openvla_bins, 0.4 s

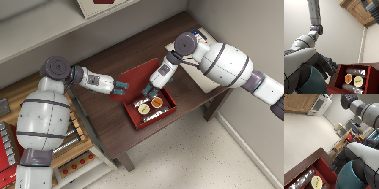R 64 -18 931, -15 43 89, -73 56 -39, 59, tips 21 18 153, 30 97 154, 6 98 155. L -120 -20 857, 28 12 95, -95 -10 29, 62, tips 21 -17 153, 30 -99 154, 6 -99 154. Base. Camera 1754, -5 -46 -89

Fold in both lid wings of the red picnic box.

162 74 100 138 88 99 130 128 127 128 128 129 128 128 129 127 128 127 128 128 128 128 133 128 128 128 128 128 128 128 128 128 128 128 128
